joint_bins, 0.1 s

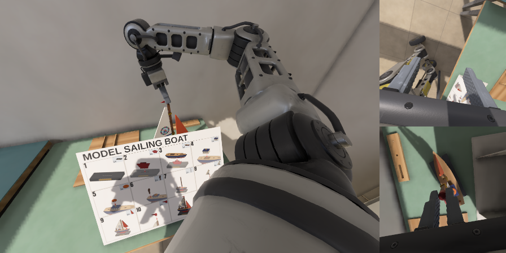R joints 123 61 -113 95 -81 108 -25, 414 -383 1129, -14 -22 -97, -82 57 -1, 12. L joints 109 66 -78 118 -68 111 -66, 340 272 1173, 0 0 -100, 84 -55 0, 69. Torso joints 467. Base. Head -55 39. Camera 89 -70 1352, 44 -64 -63, -82 -57 0

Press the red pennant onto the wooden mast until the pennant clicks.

127 128 128 128 128 127 128 0 128 128 128 128 128 128 128 160 128 128 128 128 128 128
